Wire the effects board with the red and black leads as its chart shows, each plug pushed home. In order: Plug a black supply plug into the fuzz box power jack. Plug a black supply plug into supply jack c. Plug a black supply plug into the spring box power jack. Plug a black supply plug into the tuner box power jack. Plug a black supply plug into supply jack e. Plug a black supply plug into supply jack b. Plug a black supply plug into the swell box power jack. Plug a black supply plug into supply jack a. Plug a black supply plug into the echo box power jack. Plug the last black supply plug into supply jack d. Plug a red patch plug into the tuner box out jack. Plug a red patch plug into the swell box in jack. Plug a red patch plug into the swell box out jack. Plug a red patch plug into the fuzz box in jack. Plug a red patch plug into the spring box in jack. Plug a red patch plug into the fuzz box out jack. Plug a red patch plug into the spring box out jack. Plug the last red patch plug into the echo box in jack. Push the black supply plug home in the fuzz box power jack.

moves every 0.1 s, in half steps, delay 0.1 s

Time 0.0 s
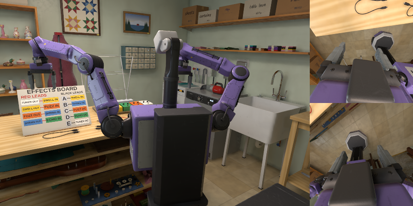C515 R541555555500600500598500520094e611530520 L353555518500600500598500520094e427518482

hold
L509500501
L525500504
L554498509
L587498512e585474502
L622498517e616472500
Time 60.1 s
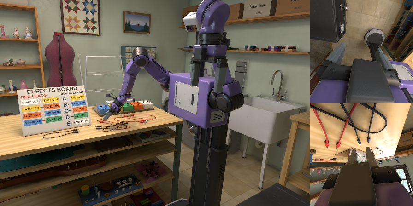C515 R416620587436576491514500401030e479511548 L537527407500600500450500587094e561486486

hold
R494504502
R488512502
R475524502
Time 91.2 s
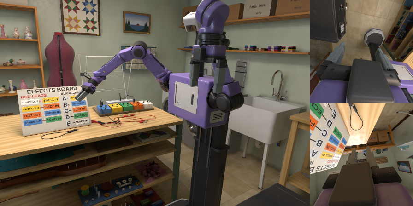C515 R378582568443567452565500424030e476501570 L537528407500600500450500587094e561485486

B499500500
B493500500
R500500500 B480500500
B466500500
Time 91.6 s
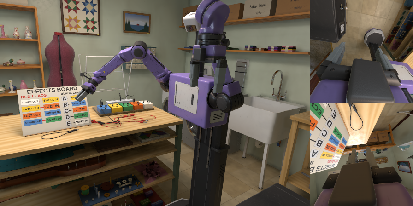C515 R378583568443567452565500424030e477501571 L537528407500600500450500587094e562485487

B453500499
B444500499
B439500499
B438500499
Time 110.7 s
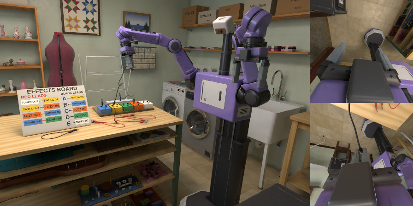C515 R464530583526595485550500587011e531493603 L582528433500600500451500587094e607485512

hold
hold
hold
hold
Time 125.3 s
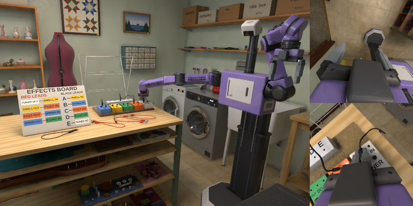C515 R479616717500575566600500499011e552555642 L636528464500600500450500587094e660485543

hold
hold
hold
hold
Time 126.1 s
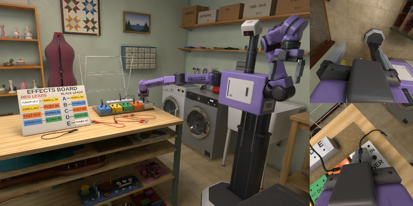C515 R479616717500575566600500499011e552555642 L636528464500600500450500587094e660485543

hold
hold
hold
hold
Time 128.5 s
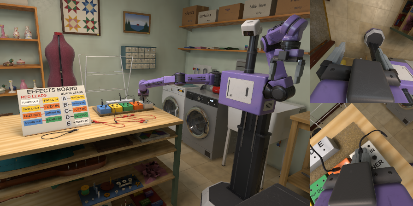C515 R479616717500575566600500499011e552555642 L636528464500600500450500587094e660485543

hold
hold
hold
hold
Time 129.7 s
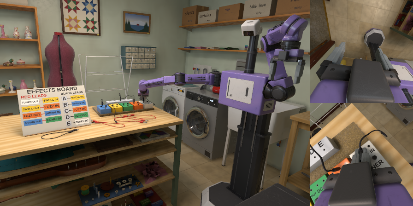C515 R479616717500575566600500499011e552555642 L636528464500600500450500587094e660485543

hold
hold
hold
hold
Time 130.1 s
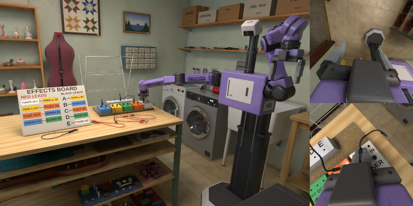C515 R479616717500575566600500499011e552555642 L636528464500600500450500587094e660485543

hold
hold
hold
hold
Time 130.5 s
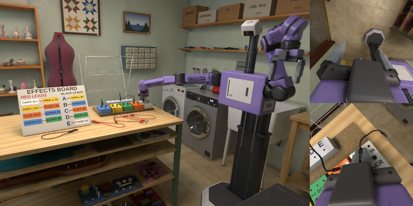C515 R479616717500575566600500499011e552555642 L636528464500600500450500587094e660485543

R502492499502494499500
R502488499502490499500
R502482499
R502474499
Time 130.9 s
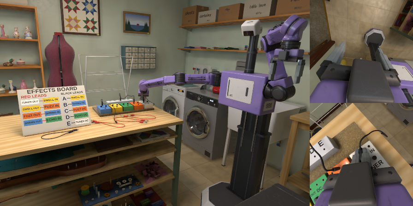C515 R479616717499575566600500502011e552554641 L636528464500600500450500587094e660485543

R503466497503504501500
R504456494504510501500
R507454489503510501500
R504456488
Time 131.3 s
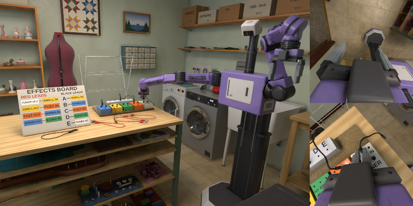C515 R480611717499575567600500502011e552551640 L636528464500600500450500587094e660485543

R503462490
R504468492
R504478494
hold
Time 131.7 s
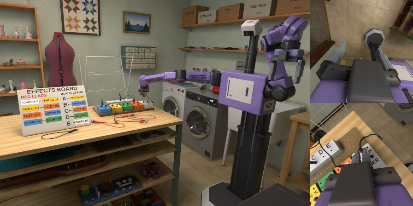C515 R480605715500574567600500499011e552547637 L636528464500600500450500587094e660485543

hold
hold
hold
hold
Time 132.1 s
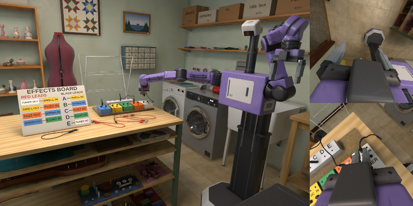C515 R481603714501574567600500499011e552546637 L636528464500600500450500587094e660485543

R504488499496500499500
R509472497492498501500
R520446495485496501500
R530424494477496500500
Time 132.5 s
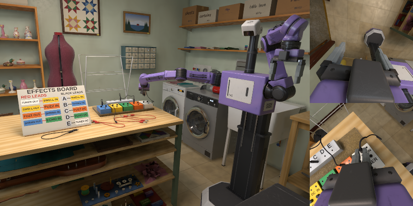C515 R481602714501576565600500499011e552544637 L636528464500600500450500587094e660485543

R539400491470496500500
R545382491464494500500
R549374489461494499500e545392531
R550370487461492499500e549400542
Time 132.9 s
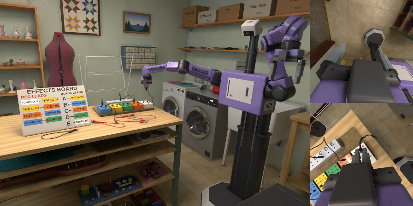C515 R487587713498585553600500502011e556528637 L636528464500600500450500587094e660485543

R549374477461492497500e554414545
R547376465459492497500e556420544
R544382444459494497500
R542386426459494497500
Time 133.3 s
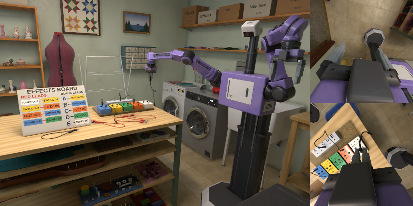C515 R495565710497595532600500507011e565512644 L636528464500600500450500587094e661486543

R539390412460492495500
R539394404460492495500
R537402398462492494500
R536416396462492494500
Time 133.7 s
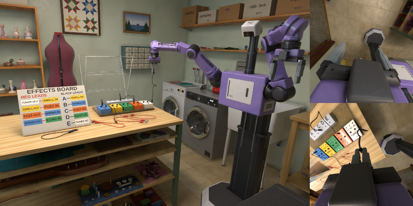C515 R502547696498600509599501511011e574501648 L636528464500600500450500587094e661485543

R535438393466494495500
R534460391470496493500
R532484385475496494500e538468463
R531498383477496495500e539472455
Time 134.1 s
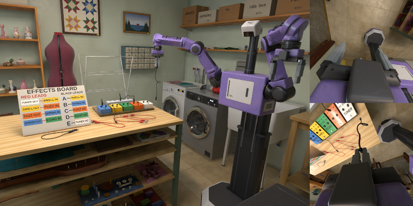C515 R508535679501599489599501515011e582495648 L636528464500600500450500587094e661485543

R529508382478498497500e540474450
R529510382478498497500e539476455
R529510382479498495500e538480457
R530512384479498495500e537482462
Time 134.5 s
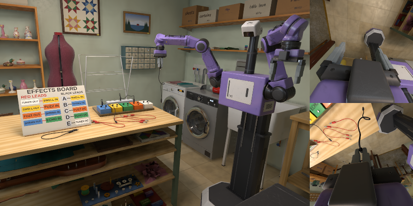C515 R514535659503597476599501517011e589490640 L636528464500600500450500587094e661486543

R529512382479498495500e538484463
R530512384480498496500e536486464
R528512385480498496500e535490467
R527516389480498496500e531492468
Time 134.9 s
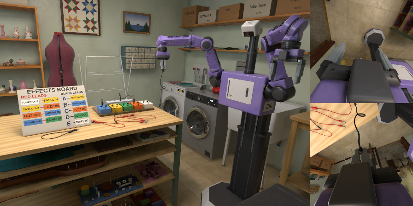C515 R519537639506593465598500518011e596487634 L636528464500600500450500587094e661485543

R522526404482500496500e522496471
R516540425486500496500
R508564455490500497500
R500582483493500498500
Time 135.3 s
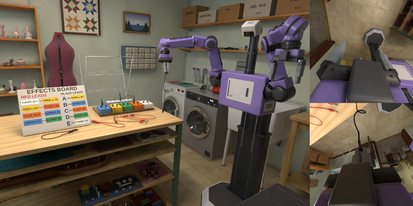C515 R523541623508589455598500519011e600486628 L636528464500600500450500587094e661485543

R494588502e473514484
R491584511e469516485
R494566513e474516486
R497546510
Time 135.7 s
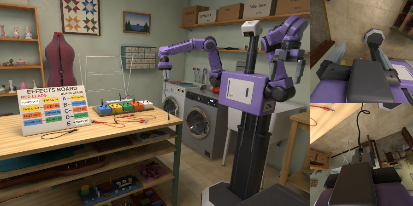C515 R523555621509587452598500519011e597488626 L636528464500600500450500587094e661485543

R499524504
R501510502
hold
hold
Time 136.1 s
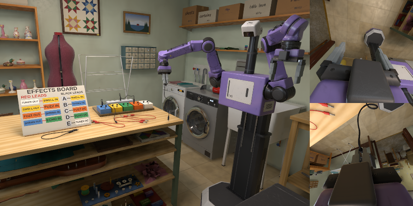C515 R522561622509588453598500519011e594489625 L636528464500600500450500587094e661486543

hold
R499504511503492501500
R500510523505484502500
R501520546510472503500
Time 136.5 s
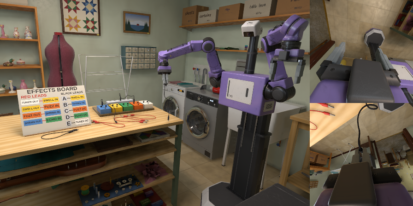C515 R522562622509588453598500520011e594489625 L636528464500600500450500587094e661486543

R500528568514460504500
R500538591519446506500
R497544607522436509500e456524507
R498548615524430513500e458526502
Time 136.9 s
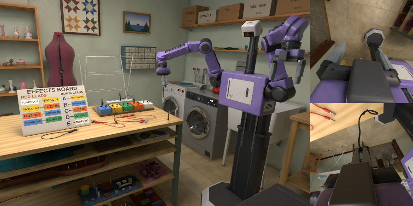C515 R522566633516591462592500540011e589491627 L636528464500600500450500587094e661486543

R494548616523428517500e464524500
R492550617522430520500
R487552617521432523500
R475560617522436528500
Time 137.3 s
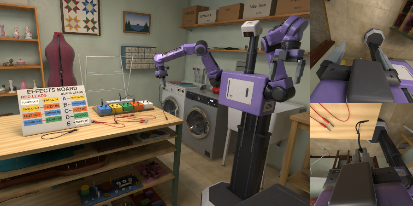C515 R521574652519596481568501574011e583495628 L636528464500600500450500587094e661486543

R460568616523442536500
R439580612525452548500e472520518
R424588611526460557500e471520531
R413594610524464564500e470520555
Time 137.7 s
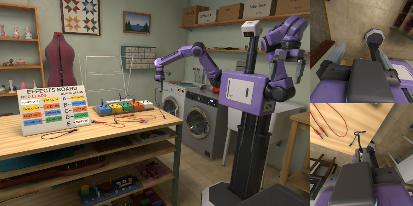C515 R514585671504600497538501592011e578498632 L636528464500600500450500587094e661486543

R410592607522468564500
R415582603517474562500
R422566599515480556500
R434544591510488547500
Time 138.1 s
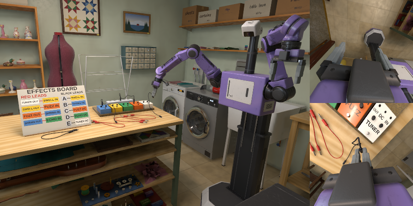C515 R499601689469595505518501598011e572502645 L636528464500600500450500587094e661485543

R444526583507494540500
R450512576505498534500
R455506573506500530500
R460504567505500526500
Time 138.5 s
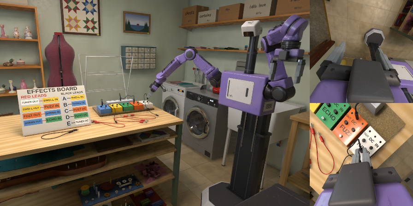C515 R489608704446584506512500599011e574508667 L636528464500600500450500587094e661485543

R466502560503500522500
R473500545501500516500
R481500532502502512500
hold
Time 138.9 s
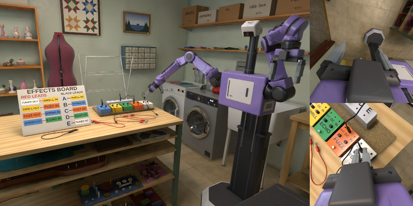C515 R482608714436576508512500599011e577514680 L636528464500600500450500587094e661485543

R496498506
hold
hold
hold
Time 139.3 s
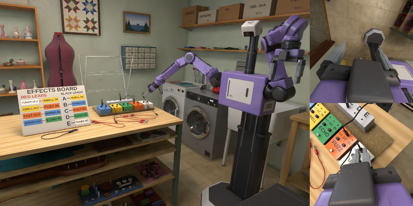C515 R481608716434574509513499599011e577516683 L636528464500600500450500587094e661485543

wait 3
R498508505
R497518510
R497530510
R496534508
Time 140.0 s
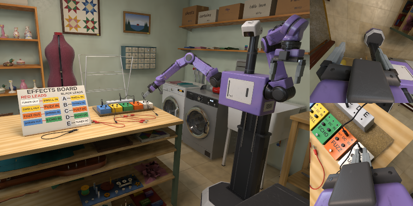C515 R481609717434574509513500599011e577517683 L636528464500600500450500587094e661485543

R499532504
R501522502
hold
hold
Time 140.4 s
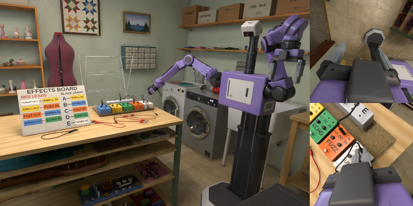C515 R480614718434574509513500599011e576521686 L636528464500600500450500587094e661485543

hold
hold
R502506499497504499500
R501506497497508499500
R500514500499504498500
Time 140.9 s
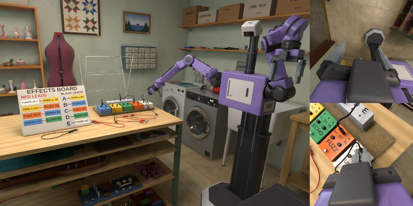C515 R480614718433574509513500599011e577521686 L636528464500600500450500587094e661485543

R500522500499494498500
R501526502499484498500
R501526502499480498500
R501526502499492496500
